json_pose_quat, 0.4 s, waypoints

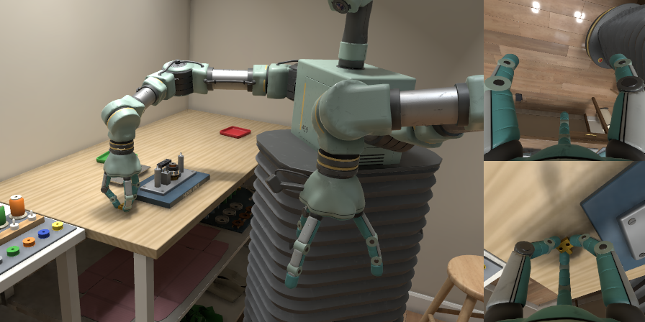R 562 -143 15, 0 0 -100, -96 29 0, 20, tips 0 -16 147, 16 9 147, -16 10 147. L 280 429 175, 0 0 -100, 0 -100 0, 142, tips 0 82 147, 71 -41 147, -71 -41 147. Base. Camera 599 954 555, -29 -89 -35, -96 29 6
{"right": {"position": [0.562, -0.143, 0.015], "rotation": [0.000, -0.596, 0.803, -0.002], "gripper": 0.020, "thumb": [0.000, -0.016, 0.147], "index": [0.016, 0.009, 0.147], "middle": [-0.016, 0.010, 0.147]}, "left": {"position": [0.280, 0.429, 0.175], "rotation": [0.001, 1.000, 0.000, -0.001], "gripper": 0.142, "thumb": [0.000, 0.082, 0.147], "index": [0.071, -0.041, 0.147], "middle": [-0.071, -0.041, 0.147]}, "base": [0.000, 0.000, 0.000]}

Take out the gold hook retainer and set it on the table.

{"right": {"gripper": 0.025, "thumb": [0.000, -0.019, 0.147], "index": [0.020, 0.011, 0.147], "middle": [-0.020, 0.012, 0.147]}, "left": {"position": [0.280, 0.428, 0.175]}}
